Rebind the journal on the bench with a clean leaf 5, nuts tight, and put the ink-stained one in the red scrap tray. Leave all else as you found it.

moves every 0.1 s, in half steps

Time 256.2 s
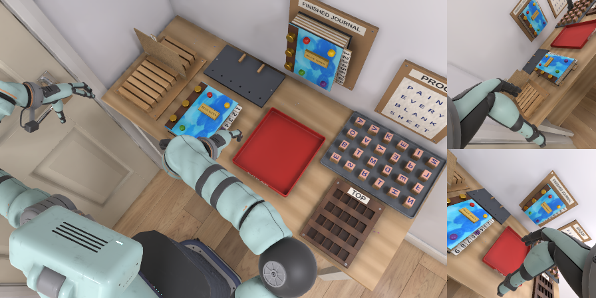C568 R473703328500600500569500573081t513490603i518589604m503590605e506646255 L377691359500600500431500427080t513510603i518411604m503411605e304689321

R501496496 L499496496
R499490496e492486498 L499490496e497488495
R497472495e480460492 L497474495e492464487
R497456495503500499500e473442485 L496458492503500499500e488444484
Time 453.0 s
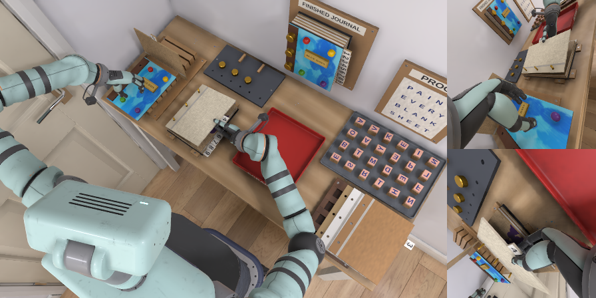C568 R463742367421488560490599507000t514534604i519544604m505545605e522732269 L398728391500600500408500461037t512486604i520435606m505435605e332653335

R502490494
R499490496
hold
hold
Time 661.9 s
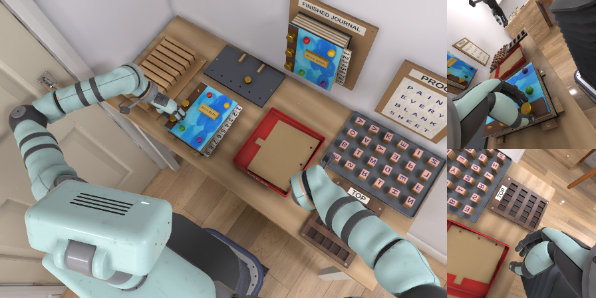C568 R517717307462571560539571441020t513523604i520556605m505556605e550633237 L428742374501600500405501530022t512479605i520445606m506443606e342692351

Lt500499499i500507499m500501499
Lt501488496i499505498m499507497
Lt503473490i498512496m499514494
Lt505461480i497519492m499519491
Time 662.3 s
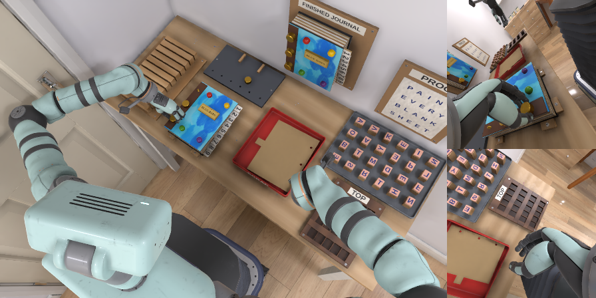C568 R517717307462571560539571441020t513523604i520556605m505556605e550633237 L428743374501600500405501530016t512476604i520447605m506448604e342692351

Lt507458476i496522490m499518491
L501496496500504500500i495522490m498519490
L501496496500530500500
L503496497500558500500t507462478i493519491m501517491
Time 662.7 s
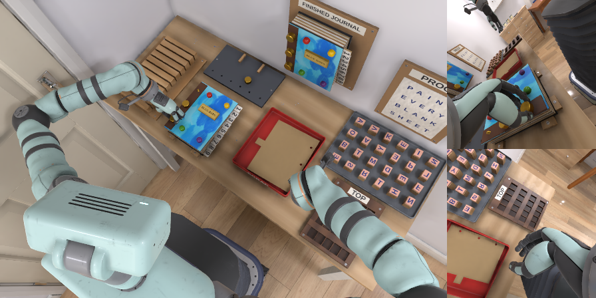C568 R517717307462571560539571441020t513523604i520556605m505556605e550633237 L428743374501600499410501545013t514475604i523448605m504449604e343693352

L501498496500572500500t505464481i494518492m501515492
L501498496500574500500t502467484i494517493m502512494
L502498494502574501500t500471486i494516493m504509495
L499498491502568501500t498473488i496517494m501509496
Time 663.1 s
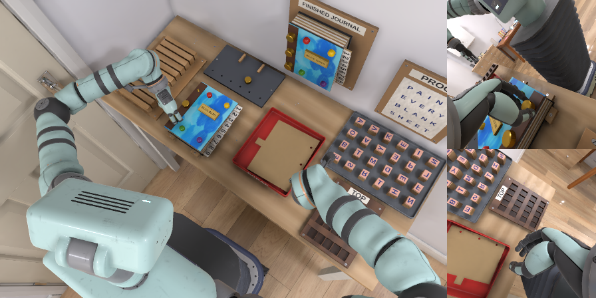C568 R517717307462571559539571441020t513523604i520556605m505556605e550633237 L429743374501600499446501584013t520474604i520445606m504452604e354697358

L498498493501544503500t495474489i497517494m501507496
L496498492t492475489m501505497
L494498492500504500500t490475489
Lt489475489m501504497
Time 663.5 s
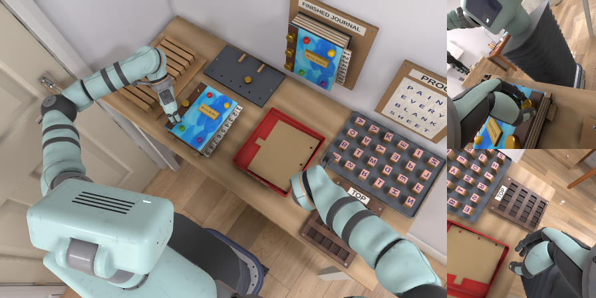C568 R517717307462571560539571441020t513523604i520556605m505556605e550633237 L429743374501600499457501590012t522474604i520445606m504453603e359697360

Lt488475489i498517494
Lt495480493i499513496m501503498
Lt496493498i500505499m500501499
Lt501500500i499500500m500499500
Lt500501500i499498500m500498500
Lt499501500i499497500m500497500
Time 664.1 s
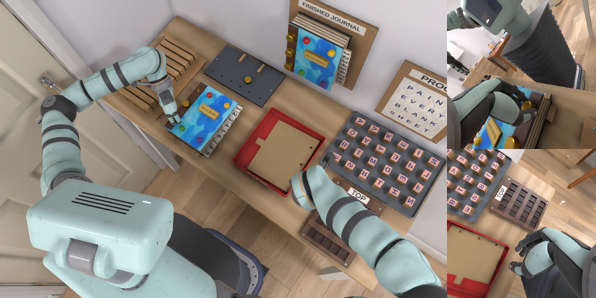C568 R517717307462571560539571441020t513523604i520556605m505556605e550633237 L428743374500600499457501590016t522476604i520444606m503451604e359697360

Lt499501500i500497500m500498500
Lt498504500i500494500m500493501
Lt494505500m501491501
Lt493503500i501495500m502490501
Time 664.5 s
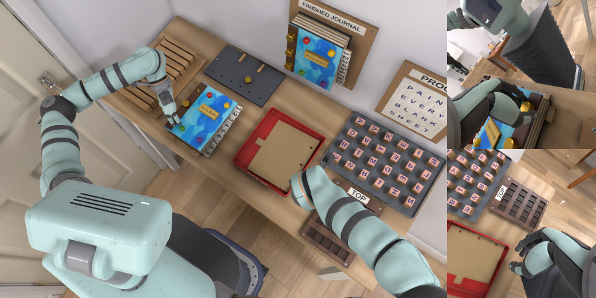C568 R517717307462571560539571441020t513523604i520556605m505556605e550633237 L428743374500600499458501591025t520480604i520439606m503445604e359697360

Lt494501500i501500500m502496501
L501498498502492501500t496500500i500503499
L501498498502454501500i500503500
L499496497500414500500
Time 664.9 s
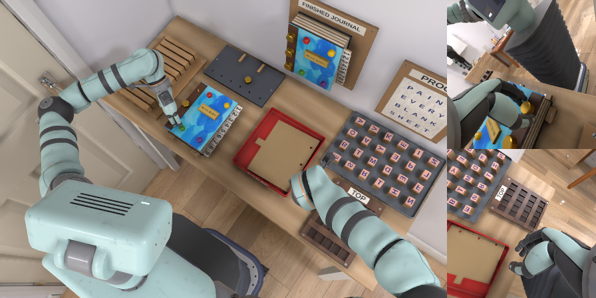C568 R517717307462571559539571441020t513523604i520556605m505556605e550633237 L428743374500600500444500583028t514481604i520440605m505440605e355697358

L497494497500396500500
L497494497501400498500
L499496497501436498500
L503496499
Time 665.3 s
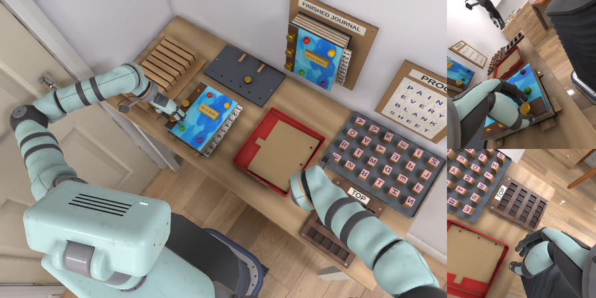C568 R517717307462571560539571441020t513523604i520556605m505556605e550633237 L428742373500600500405500532027t513481604i520441606m505441605e342692351

hold
Lt499498500i500504500m500503500
Lt499492500i500506500m500505500
L497496497501500498500t500490500i500506500m500505500
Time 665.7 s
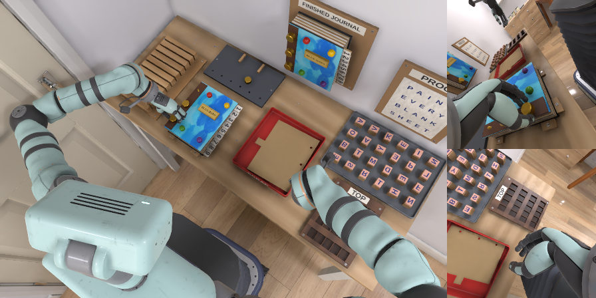C568 R517717307462571559539571441020t513523604i520556605m505556605e550633237 L428742374500600499405500530024t513480605i520444606m505442606e342692351

Lt500501500i500506500m500501500
Lt501492497i499505498m500504498
Lt503475490i498513495m499511495
Lt504468486i497515493m499515493
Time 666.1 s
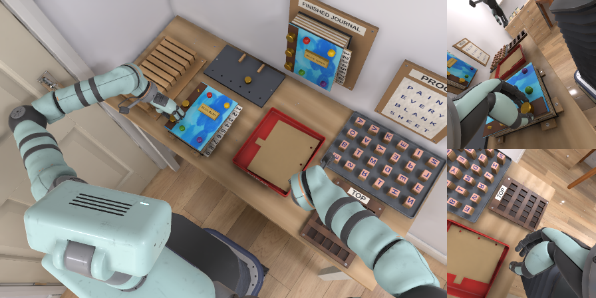C568 R517717307462571560539571441020t513523604i520556605m505556605e550633237 L428742374501600500405501530017t513477604i520447605m505447604e342692351

Lt503474490i498512496m500509496
L501496496500504500500t503470487i497515494m500511495
L501496496500530500500t503469485m500512494
L501498496500558500500t503467484i497517493m500513494
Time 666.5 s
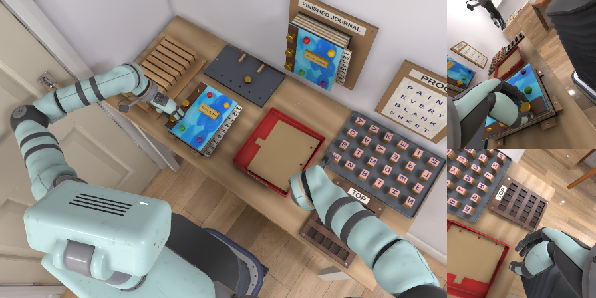C568 R517717307462571560539571441020t513523604i520556605m505556605e550633237 L428742374501600500408501539015t514476604i519447605m505448604e343693352

L501498496499570502500t503463480i498520491m500515492
L500498494499574502500t504461477i498523489m499516491
L499498491502576501500t502462478m499515492
L498498493503570499500t500463479i494521491m501513493
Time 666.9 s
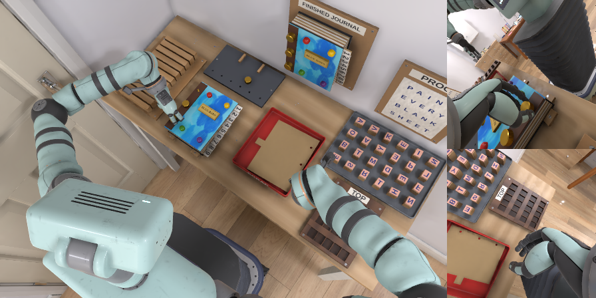C568 R517717307462571559539571441020t513523604i520556605m505556605e550633237 L428743374500600499436501577012t517474603i520446605m502451603e354697358

L501498496500542500500i498524490
L500498494499516502500i500526489
Lt495464479i499525489
Lt493465481i497522491m498509495
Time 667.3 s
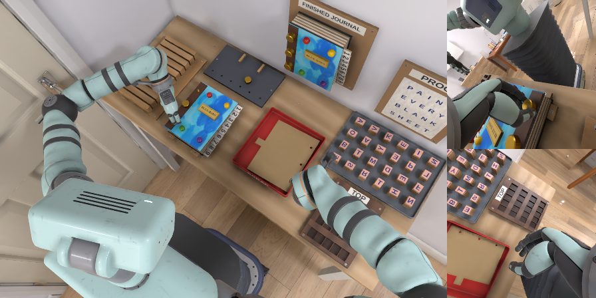C568 R518717307462571559539571441020t513523604i520556605m505556605e550633237 L429743374500600499458501591013t521475604i519446605m506452603e359697360

Lt497473489i499516494m499506497
L492498493t497490497i498506498m500502499
Lt502501500i496499500m502500500
Lt501501500i498499500m502499500
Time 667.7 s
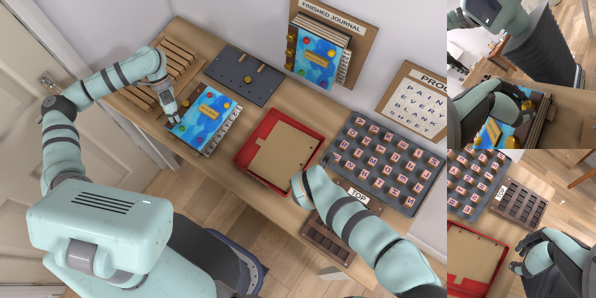C568 R517717307462571560539571441020t513523604i520556605m505556605e550633237 L429743374500600499458501591015t520476604i521445605m505452603e359697360

Lt500502500i499498500m502497500
Li499497500m501496500
Lt498504500i499494500m501492501
Lt495504500i499494500m501489502
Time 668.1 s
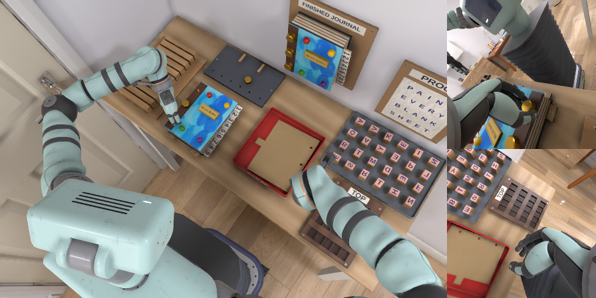C568 R517717307462571559539571441020t513523604i520556605m505556605e550633237 L429743374500600499458501591019t521479604i520443605m505450603e359697360

Lt494503500i499493500m501487502
Lt494501500i500497500m500495501
L502498501500492500500i501502501m499499501
L503498499500454500500i501504500m499502500
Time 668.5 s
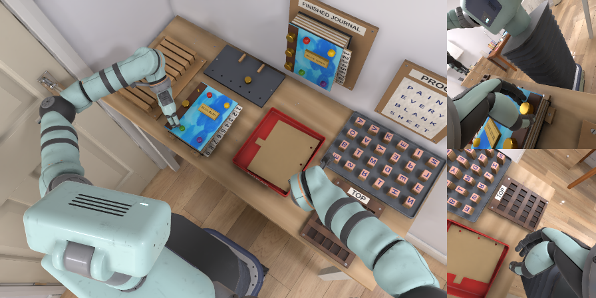C568 R517717307462571560539571441020t513523604i520556605m505556605e550633237 L428743374500600499456501590030t514481604i520438605m506439605e358697359

L501496498500414500500
L497494497502396501500t499499501m500501500
L495494496502398501500
L499494497501436498500
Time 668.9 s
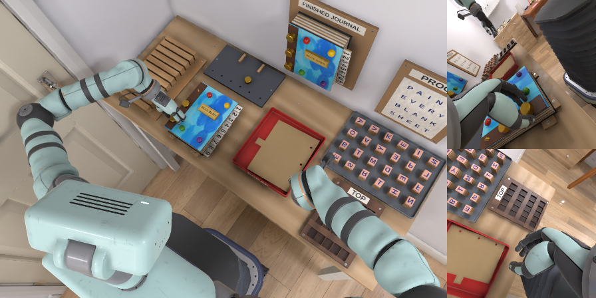C568 R517717307462571560539571441020t513523604i520556605m505556605e550633237 L428743374499600500408499539027t513481605i520441605m505441605e344693352

hold
hold
Lt500496499i500502500m500503500
Lt500494499i500507500m500505500
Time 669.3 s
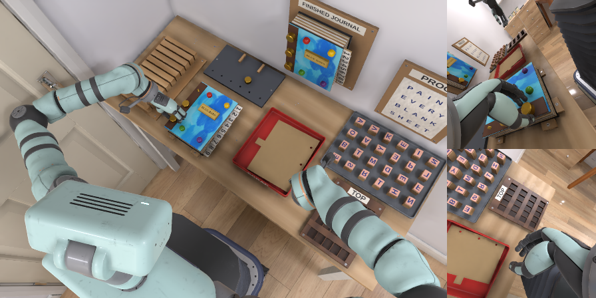C568 R517717307462571559539571441020t513523604i520556605m505556605e550633237 L428742374500600499405500531026t513480605i520441605m505441605e342692351

Lt500494500i500509500
Lt500501500i500504500m500505500
Lt500501500i500499500m500505500
Lt501490498i499505499m500503499
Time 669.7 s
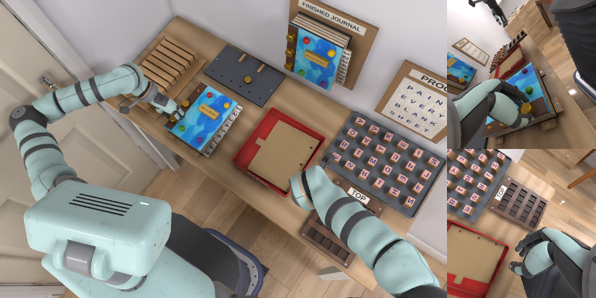C568 R517717307462571560539571441020t513523604i520556605m505556605e550633237 L428742374500600500405501531020t512479605i520446605m505447605e342692351

Lt503472490i498513496m499509495
Lt504465485i497517494m499513493
L499498497500504500500
L501498496500530500500t506465483i497518493m500514493
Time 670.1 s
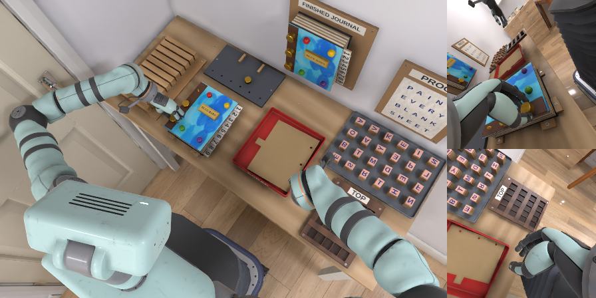C568 R517717307462571560539571441020t513523604i520556605m505556605e550633237 L428742374500600500405501532015t511475604i520447605m504448604e342693351

L501498496500558500500t505470487i497516494m500512495
L501498496500570500500t504470486m500512494
L501498496500572500500t501469485i496517493
L499498496500572500500t499468484i498519492m500511494
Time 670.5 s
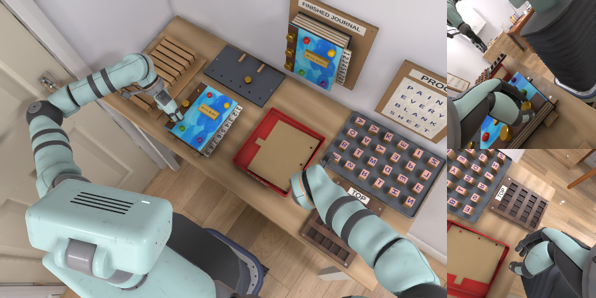C568 R517717307462571559539571441020t513523604i520556605m505556605e550633237 L428743374501600499431501572014t518475604i519446606m504450604e352697356

L497498495500568500500t497468484
L497498495502544501500t495469485i498520492
Lt494469485i495519492
Lt493471487i494518493
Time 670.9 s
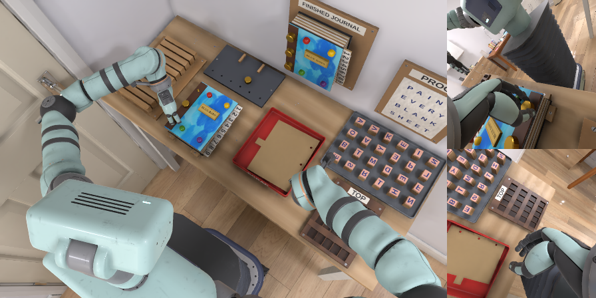C568 R517717307462571560539571441020t513523604i520556605m505556605e550633237 L428743374500600499457501590013t519474604i523446606m503450604e358697360

Lt493472487m501510495
Lt495478491i498515495m501507496
Lt497492498i500505499m501502499
Lt500501500i501500500m500499500
L499498496500502500500t500501500i501499500m500498500
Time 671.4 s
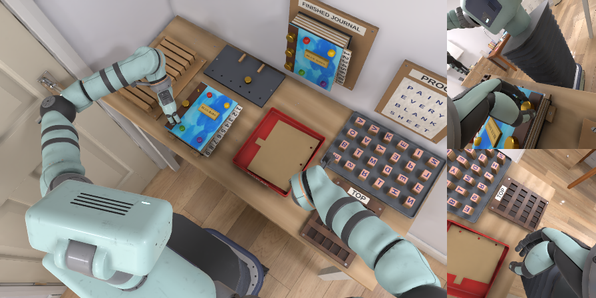C568 R517717307462571560539571441020t513523604i520556605m505556605e550633237 L428743374500600499457501590016t520476604i521445606m503449604e359697360

Lt500501500i500498500m500498500
Lt499501500i500497500m500497500
Lt498505500i500494500m500493501
Lt495509500i500491500m501488501
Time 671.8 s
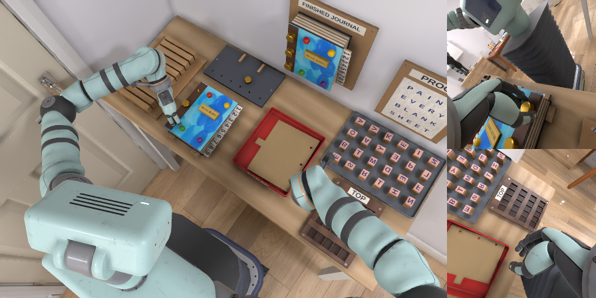C568 R517717307462571560539571441020t513523604i520556605m505556605e550633237 L428743374500600499458501591024t519479604i521442606m503444605e359697360

Lt494507500i499491500m502491501
L499498497t495503500i499493499m502496500
Li499500499
Li500502500
L501494498
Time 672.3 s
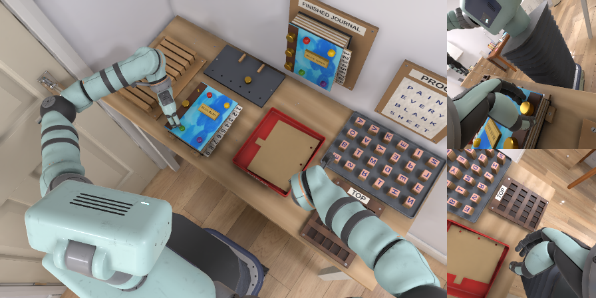C568 R517717307462571560539571441020t513523604i520556605m505556605e550633237 L428743374500600499458501591035t513484604i520435605m505438605e359697360

L501478498i500502500
L504462501500498500500i500501500
L526466525500484500500
L551478550500470500500
